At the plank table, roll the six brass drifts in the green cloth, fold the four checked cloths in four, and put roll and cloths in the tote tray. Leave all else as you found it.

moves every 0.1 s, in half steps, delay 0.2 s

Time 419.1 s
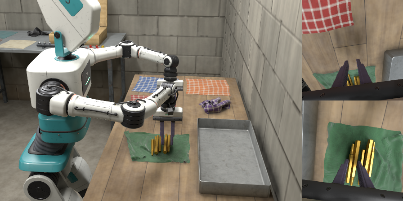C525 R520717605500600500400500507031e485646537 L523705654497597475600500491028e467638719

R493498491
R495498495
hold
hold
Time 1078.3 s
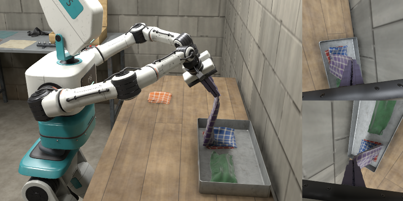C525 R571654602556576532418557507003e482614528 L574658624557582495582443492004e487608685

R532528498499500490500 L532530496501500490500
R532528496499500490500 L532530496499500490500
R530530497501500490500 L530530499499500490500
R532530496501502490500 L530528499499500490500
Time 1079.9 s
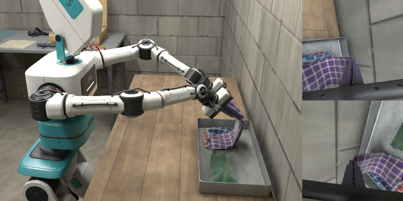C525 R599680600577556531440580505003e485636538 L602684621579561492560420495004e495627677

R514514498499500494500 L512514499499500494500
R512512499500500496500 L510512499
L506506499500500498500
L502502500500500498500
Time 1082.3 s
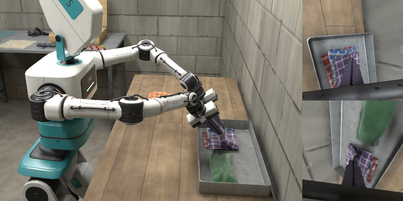C525 R577700601558575532419559508003e485637528 L583703623558581494581441493004e494628680

R484522502501498508500 L486516500501500508500
R488520499501498508500 L488514501501500508500
R490518499501500508500 L490514501501500508500
R490516501501500506500 L494512501501500506500
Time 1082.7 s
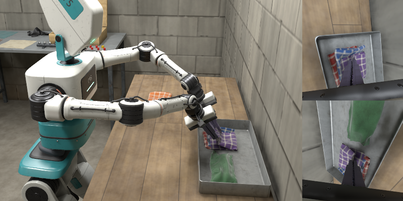C525 R573706602552579533415552508003e485639528 L579707623552585495585448492004e495629679

L496506500
R498502500
hold
L500500502
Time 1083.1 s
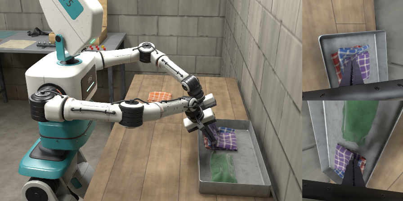C525 R571709602548581534413549508003e485641529 L577710623548587496587452492004e495630678

hold
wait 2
R498500498499502506517 L494500501501500506517
R494500499499502512500 L488500501501500512500
R490500501502500516500 L486500502502500516500
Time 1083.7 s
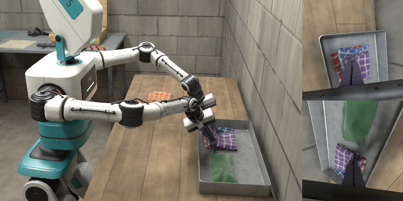C525 R571709602548581534413549508003e485641528 L577710623548587496587451492004e495630679

R488500501502500518500 L484498502502500518500
R488498503502500516500 L482498500500500516500
R488498501502500514500 L482498500500500514500
R488494501501500512500 L484494500501500512500
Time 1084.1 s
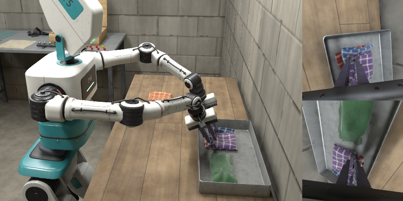C525 R569709602539586534408539509020e485642532 L574710624538592497592462491021e496630676

R490492501501498510500 L486492500501500510500
R494494501 L492494501
hold
hold
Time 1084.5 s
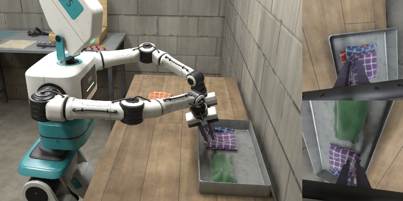C525 R567708602532588535405531509020e485642535 L571709624530595497595470491021e496630675

R502500500
hold
hold
R494484499500500504500 L494482501500500504500e498482498
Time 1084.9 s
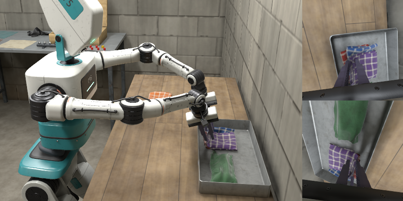C525 R567707602531589535405529508020e485642535 L571708624529596497595471491021e496630675

R485464496501502506500 L487462506501500506500
R470444481499502506500 L476444521501500506500
R460440470497500508500e498456452 L468442536501500508500
R473460477e498468468 L479462529501500506500
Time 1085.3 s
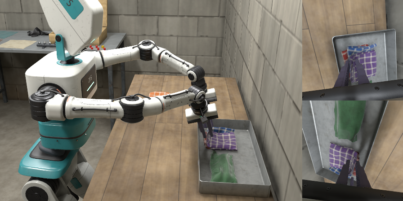C525 R564702601528589535404527509020e485639534 L568703625526596497596473491021e496627675

Re499486490
L500502500
hold
hold
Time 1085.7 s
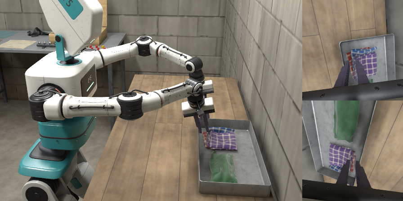C525 R560696597525591534403524509020e485633527 L565696629523597498597476491021e493623681

hold
R473480477496500504500 L482484532500500504536
R446460452495502509500 L461468565501500508500
R437462443497502506500 L451472580e462484573
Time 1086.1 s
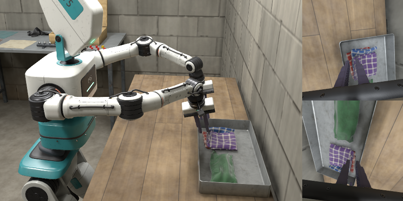C525 R560695598525591534403524509020e485633527 L565696629523597498597476491021e493623681

R437480445496500504500 L451490582500500504500e456488574
R441490444495500505500 L453502584501500506500
R441492444495500505500 L453504584
R439492445496500504500 L451502584500500504500
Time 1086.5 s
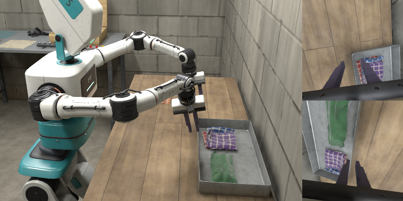C525 R546688585522593530402520509020e481627511 L554691648519598498598481491057e485620696

R437492445496500504500 L449502584500500504500
R437494445495500507500 L451502584501500506500
R437492445495500507500 L453502584
R439492445495500505500e460488446 L453502584500500504500
